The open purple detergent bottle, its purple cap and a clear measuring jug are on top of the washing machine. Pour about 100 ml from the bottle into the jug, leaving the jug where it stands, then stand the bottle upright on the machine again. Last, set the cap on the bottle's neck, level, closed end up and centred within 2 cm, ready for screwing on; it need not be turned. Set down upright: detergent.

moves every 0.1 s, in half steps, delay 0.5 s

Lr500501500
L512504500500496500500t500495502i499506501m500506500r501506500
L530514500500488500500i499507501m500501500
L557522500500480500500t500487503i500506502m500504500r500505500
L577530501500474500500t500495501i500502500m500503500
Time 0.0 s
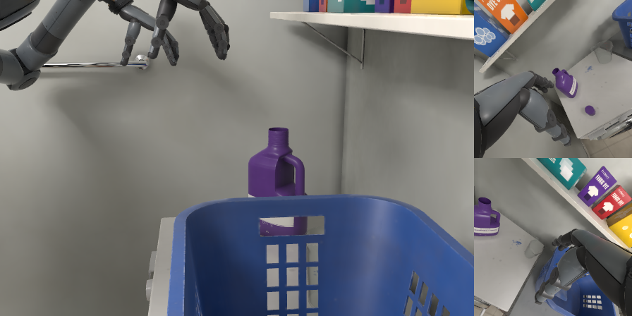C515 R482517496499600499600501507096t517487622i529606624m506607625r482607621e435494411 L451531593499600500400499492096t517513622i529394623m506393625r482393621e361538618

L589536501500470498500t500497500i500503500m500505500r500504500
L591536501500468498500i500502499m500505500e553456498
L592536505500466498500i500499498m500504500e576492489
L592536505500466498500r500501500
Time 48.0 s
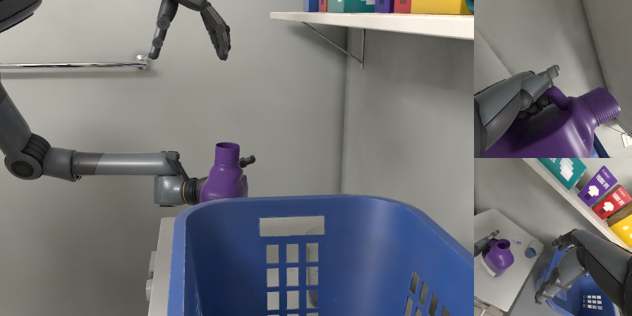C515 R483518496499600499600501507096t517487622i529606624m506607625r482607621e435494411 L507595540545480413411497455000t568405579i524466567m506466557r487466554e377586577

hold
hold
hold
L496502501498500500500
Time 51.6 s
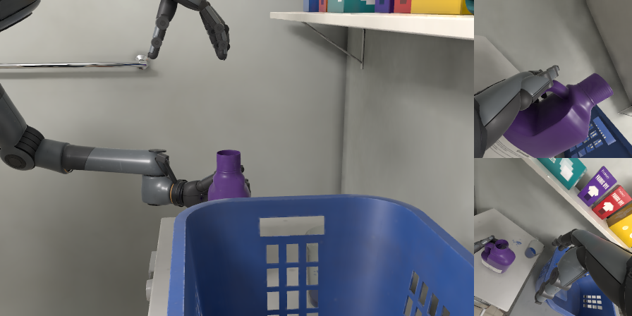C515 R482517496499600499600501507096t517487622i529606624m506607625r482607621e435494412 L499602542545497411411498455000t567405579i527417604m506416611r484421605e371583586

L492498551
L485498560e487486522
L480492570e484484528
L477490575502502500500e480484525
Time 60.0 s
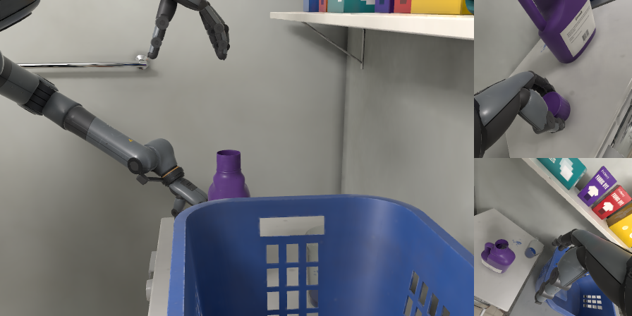C515 R482517496500600499600501507096t517487622i529606624m506607625r482607621e435494411 L475640587500600500406500535050t516488623i526422625m506422625r485428621e374553612

L501404494500502500500
L506394487500504500500
L509396479500508502500t502483499
L514398474500510502500
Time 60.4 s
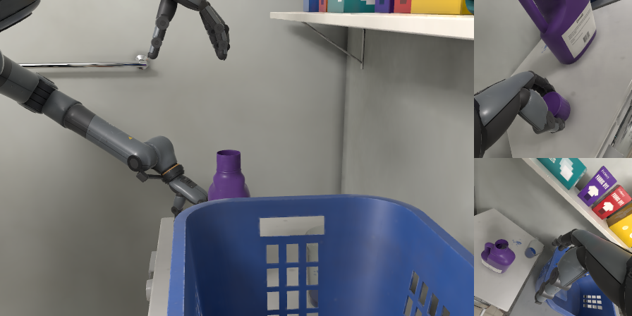C515 R482517496499600499600501507096t517487622i529606624m506607625r482607621e435494411 L475635587500600500406500535050t516488623i526422625m506422625r485428621e373550613

L518396470500512500500
L519400468500514500500
L519398466500514500500
L522400463500514502500
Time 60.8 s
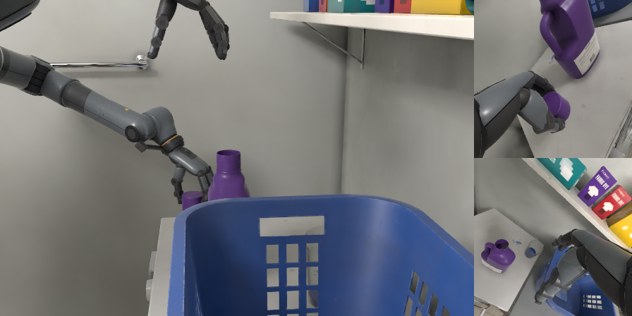C515 R482517496500600499600501507096t517487622i529606624m506607625r482607621e435494412 L476613584500600500408500538050t516488623i526422625m506422625r485428621e372539617

L524406459500514502500e533480495
L532412450500518500500
L537420441498520500500
L543432429498522500500
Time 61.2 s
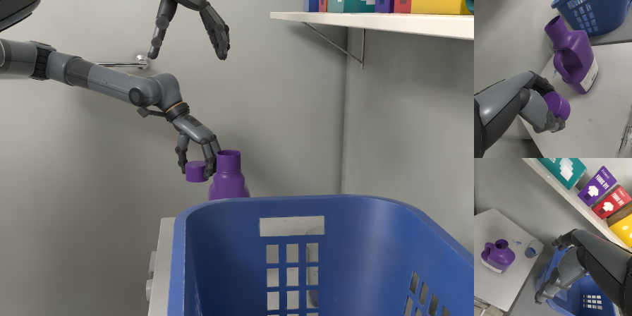C515 R482517496499600499600501507096t517487622i529606624m506607625r482607621e435494411 L481591578501600500412501547050t516488624i526422625m506422625r485428621e375530618

L546446422500522500500
L548464422500522500500
L545478426500522500500
L540488433500518500500
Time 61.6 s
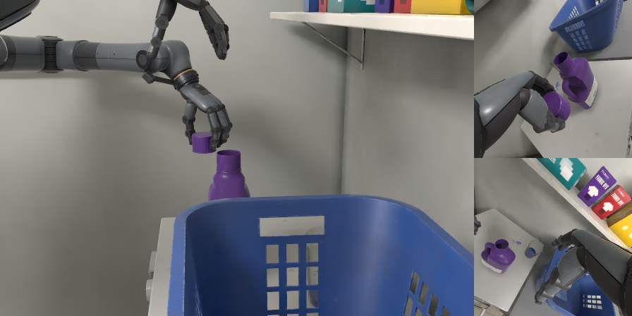C515 R482517496500600499600500507096t517487622i529606624m506607625r482607621e435494412 L487572567500600500419500558050t516488624i526422625m506422625r485428621e385528615

L532496446500514498500
L522498461500510498500
L514500474500508498500
L508500487
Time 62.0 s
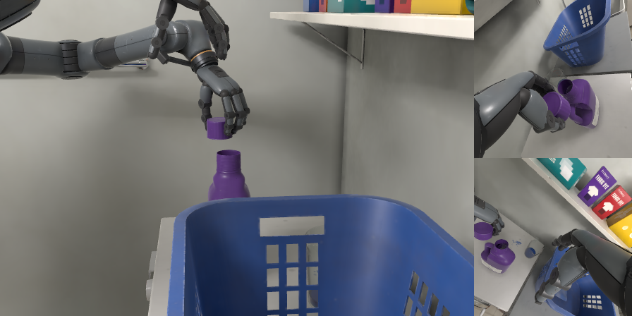C515 R482517496500600499600501507096t517487622i529606624m506607625r482607621e435494411 L497563550500600500430500571050t516488624i526422625m506422625r485428621e402532607

hold
Lt503483498
hold
L498500498
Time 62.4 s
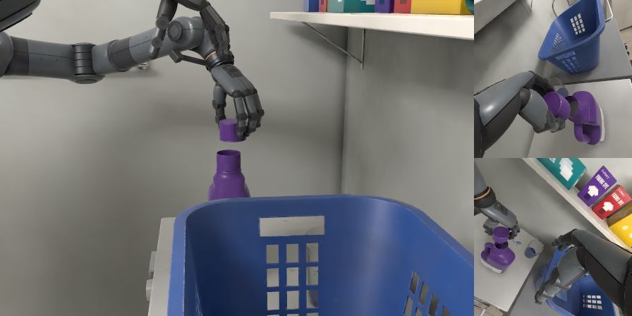C515 R482517496499600499600501507096t517487622i529606624m506607625r482607621e435494412 L503563541500600500436500577050t516488624i526422625m506422625r485428621e411533600

L489506490
L480512485
L482516487
L487518490
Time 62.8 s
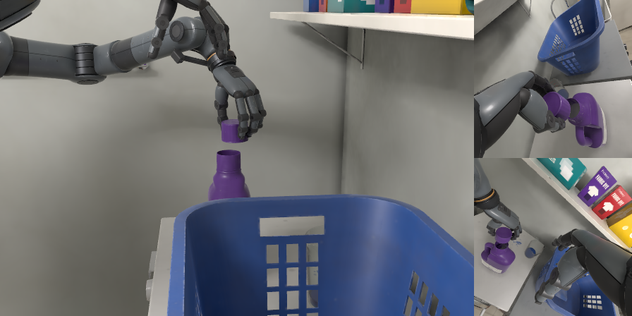C515 R482517496499600499600501507096t517487622i529606624m506607625r482607621e435494412 L503563540501600500436501577050t517488624i526422625m506422625r485428621e411533599

L493512495
L498504498
hold
hold
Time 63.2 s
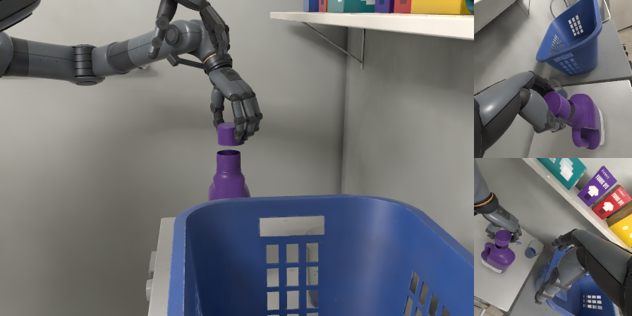C515 R482517496499600499600501507096t517487622i529606624m506607625r482607621e435494411 L500565538501600500436501577050t517488624i526421625m506422625r485428621e410534601

hold
L500502500
L500508500t500483498
L500510500
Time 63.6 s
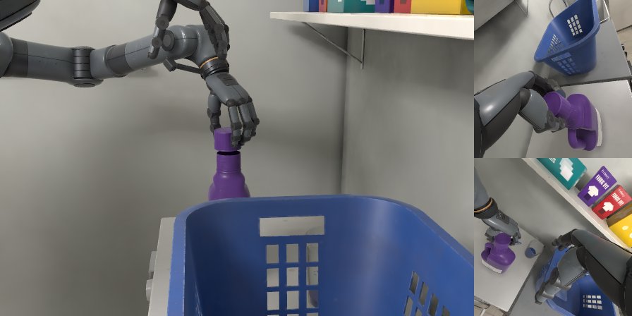C515 R482517496499600499600501507096t517487622i529606624m506607625r482607621e435494411 L499567537501600500436501577050t517488624i526421625m506422625r485428621e409535601

L500510500
L500510500e500496502
L498508500
L498506500
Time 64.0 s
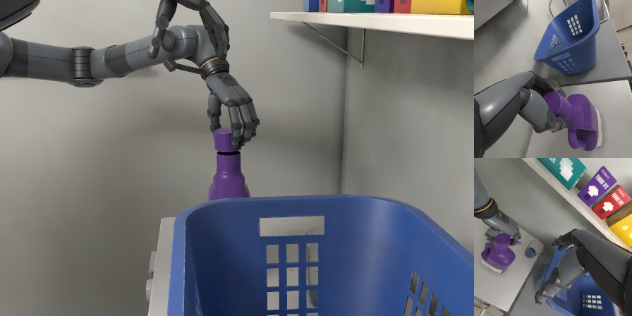C515 R482517496499600499600501507096t517487622i529606624m506607625r482607621e435494411 L499567537501600500436501577050t517488624i526421625m506422625r485428621e409535601

L500508500
L500510500
L500510500
L500510500
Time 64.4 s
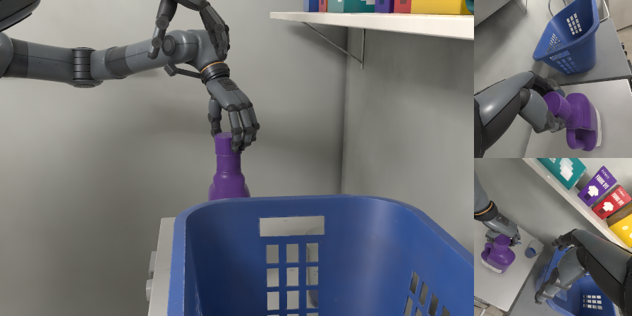C515 R482517496499600499600501507096t517487622i529606624m506607625r482607621e435494412 L499569537501600500436501577050t516488624i526421625m506421625r485428621e409535601

L500508500
L498508500
L498508500t503483498
L500508500
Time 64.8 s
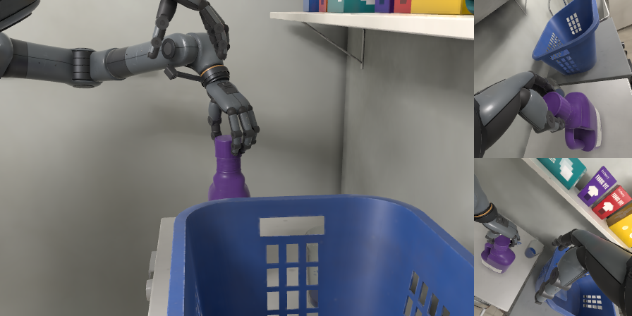C515 R482517496499600499600501507096t517487622i529606624m506607625r482607621e435494412 L499571537501600500436501577050t516488624i526421625m506421625r485428621e409536601

L500510500
L500510500
L500508500
L500508500
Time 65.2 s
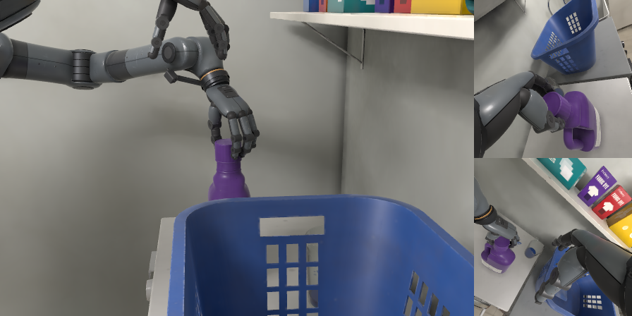C515 R482517496499600499600501507096t517487622i529606624m506607625r482607621e435494412 L499573537501600500436501577050t516488624i526421625m506421625r485428621e408537601

L500508500
L498506500
hold
hold
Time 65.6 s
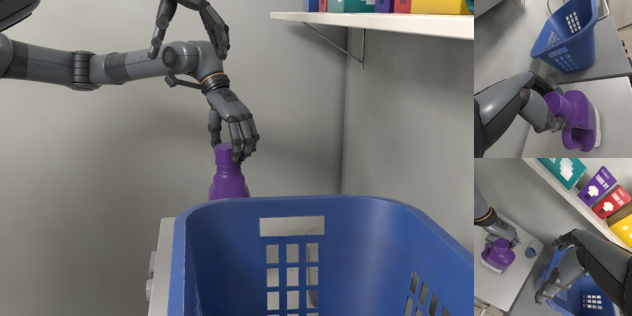C515 R482517496499600499600501507096t517487622i529606624m506607625r482607621e435494412 L499575537501600500436501577050t517488624i526421625m506422625r485428621e408537601

hold
hold
hold
hold
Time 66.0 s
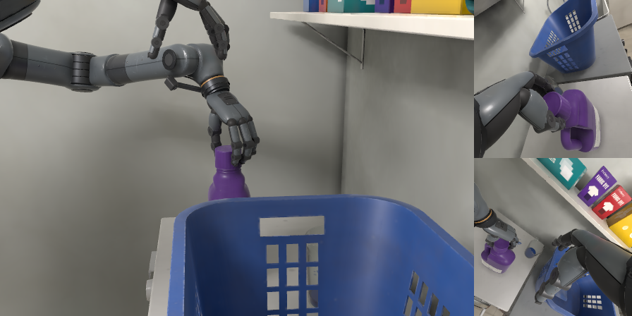C515 R482517496499600499600501507096t517487622i529606624m506607625r482607621e435494412 L499577537501600500436501577050t517488624i526421625m506422625r485428621e408538601

hold
hold
L500500500t501484498
L500502500
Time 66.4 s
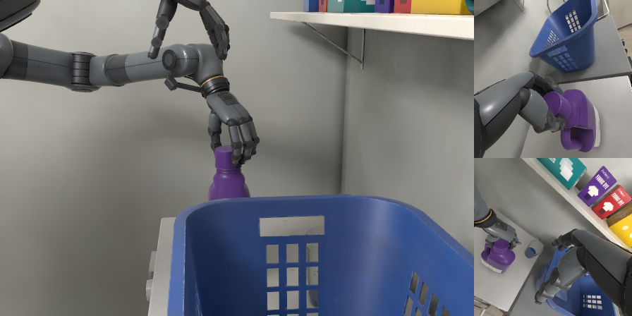C515 R482517496499600499600501507096t517487622i529606624m506607625r482607621e435494412 L499577537501600500436501577050t517488624i526421625m506422625r485428621e408538601

L500504500
L500506500
L500498500
hold
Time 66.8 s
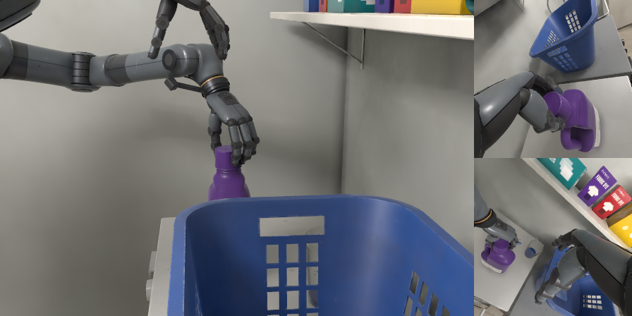C515 R482517496499600499600501507096t517487622i529606624m506607625r482607621e435494412 L499577537501600500436501577050t517488624i526421625m506422625r485428621e408538601

hold
hold
hold
hold
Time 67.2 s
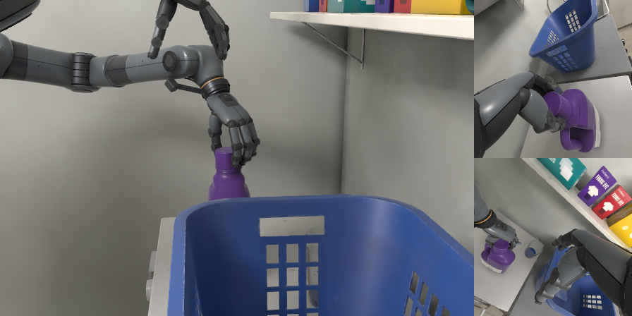C515 R482517496499600499600501507096t517487622i529606624m506607625r482607621e435494412 L499577537501600500436501577050t517488624i526421625m506422625r485428621e408538601

hold
Lt500487499i499508499m500505499
Lt500496500i500503500m500502500
Lt500501500i500499500m500499500
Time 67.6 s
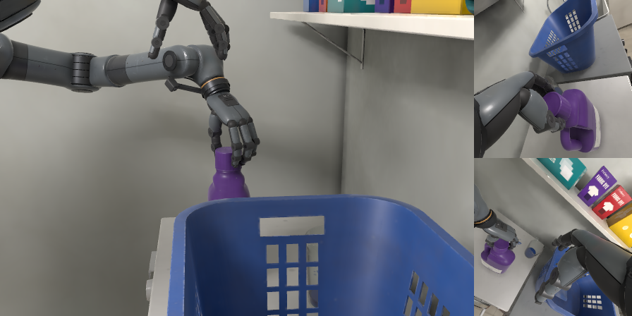C515 R482517496499600499600501507096t517487622i529606624m506607625r482607621e435494412 L499577537501600500436501577050t517488624i526421625m506422625r485428621e408538601

Lt500501500i500499500m500498500r500498500
Lt500501500i500498500m500498500r500497500
Lt500502500i500498500m500497500r500496500
Lt500505500i501494500m500494500r499493500
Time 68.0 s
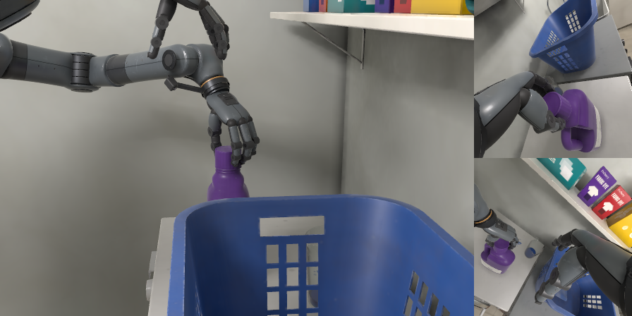C515 R482517496500600499600501507096t517487622i529606624m506607625r482607621e435494412 L499577537501600500436501577051t517489624i526421625m506422625r485428621e408538601

Lt500510500i501489500m500489500r499484500
L498500500t500513500i501485500m500485500r498481501
Lt500511500i501487500m500487500r498482500
hold
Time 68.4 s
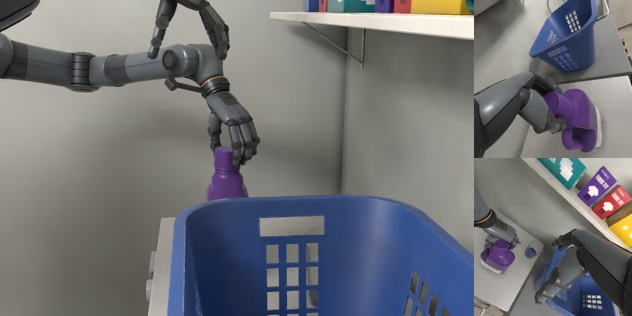C515 R482517496499600499600501507096t517487622i529606624m506607625r482607621e435494412 L499577537501600500436501577055t517491624i527419625m506419625r485426621e408538601

L500500500
L500498500
L500480500
L496458501
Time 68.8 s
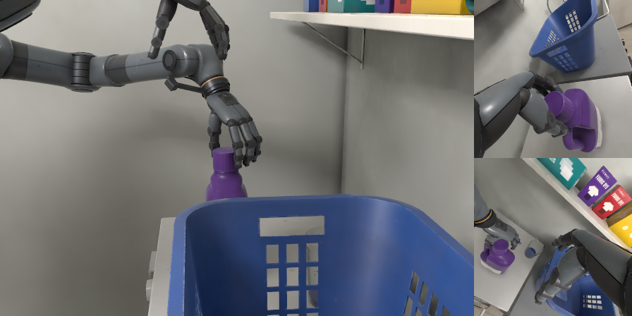C515 R482517496499600499600501507096t517487622i529606624m506607625r482607621e435494412 L499577537501600500436501577084t517504624i528403625m506404625r483406622e408538601

L482440512
L466432525
L448442541
L434458549500500502500
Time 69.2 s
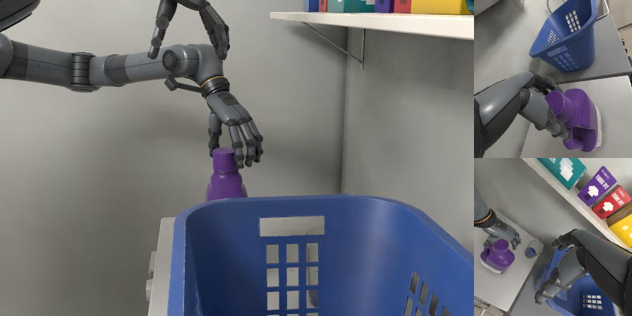C515 R482517496499600499600501507096t517487622i529606624m506607625r482607621e435494412 L499575537501600500436501577089t517506624i528401625m506401625r483401621e408538601

L434470549
L441474544
L452480535
L461484529
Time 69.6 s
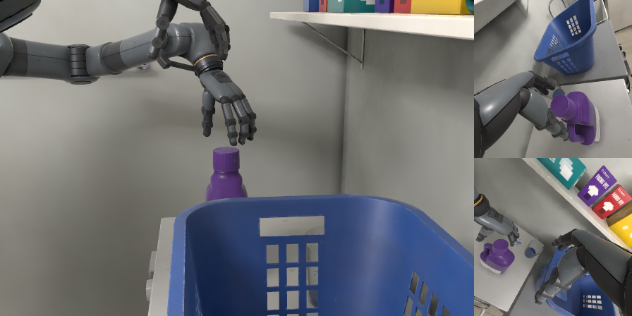C515 R482517496499600499600501507096t517487622i529606624m506607625r482607621e435494411 L493563542501600500436501577089t517506624i528400625m506401625r483401621e403532606

L471488522
L480490515
L489494508
hold
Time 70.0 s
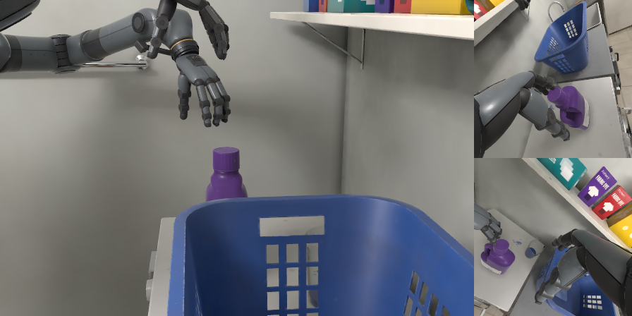C515 R482517496499600499600501507096t517487622i529606624m506607625r482607621e435494412 L480557552501600500436501577089t517506624i528401625m506401625r483401621e390526614

hold
hold
hold
hold
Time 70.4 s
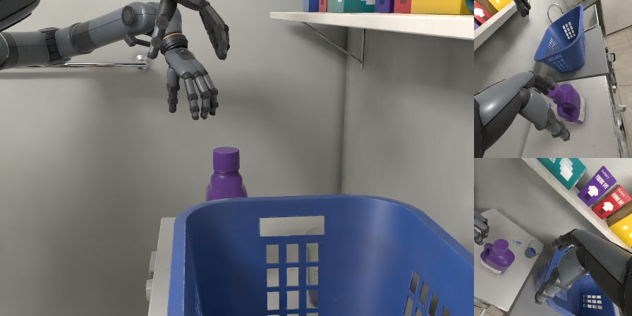C515 R482517496499600499600501507096t517487622i529606624m506607625r482607621e435494411 L475554556501600500436501577089t517506624i528401625m506401625r483401621e384523616

hold
hold
hold
hold
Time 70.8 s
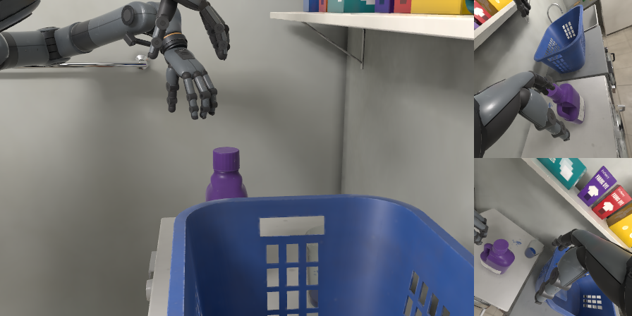C515 R482517496499600499600501507096t517487622i529606624m506607625r482607621e435494411 L476554556500600500436500577089t517506624i528401625m506401625r483401621e384523616

hold
hold
hold
hold
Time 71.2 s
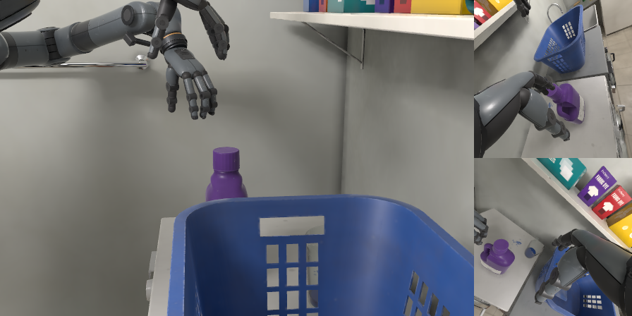C515 R482517496499600499600501507096t517487622i529606624m506607625r482607621e435494411 L475554556500600500436500577089t517506624i528401625m506401625r483401621e384523616

hold
hold
hold
hold
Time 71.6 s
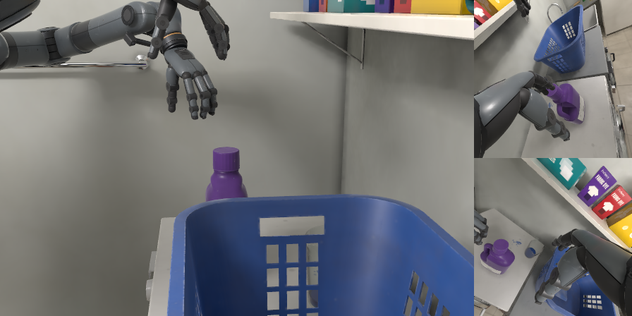C515 R482517496499600499600501507096t517487622i529606624m506607625r482607621e435494411 L475554556500600500436500577089t517506624i528401625m506401625r483401621e384523616

hold
hold
hold
hold
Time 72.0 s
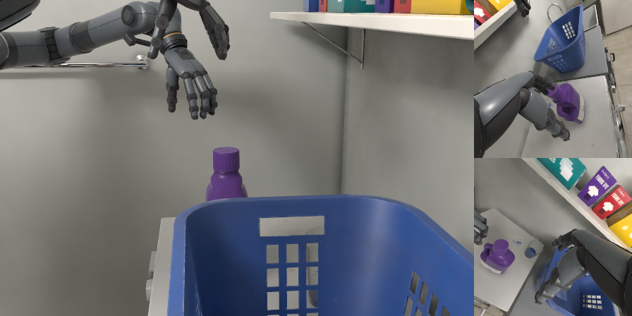C515 R482517496499600499600501507096t517487622i529606624m506607625r482607621e435494412 L475554556500600500436500577089t517506624i528401625m506401625r483401621e384523616

done
